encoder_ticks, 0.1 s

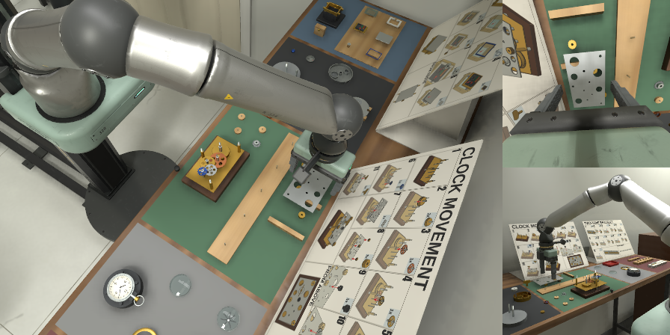R joints 11 53 38 79 -36 60 -54, 642 124 891, 0 -2 -100, -100 3 0, 92. Torso joints 515. Base. Camera 693 -234 1586, -23 39 -89, 85 53 1
2170,2652,2485,2952,1635,2733,1438,92,515,0,0,2048

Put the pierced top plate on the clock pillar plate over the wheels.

2170,2655,2482,2957,1633,2726,1440,86,515,0,0,2048
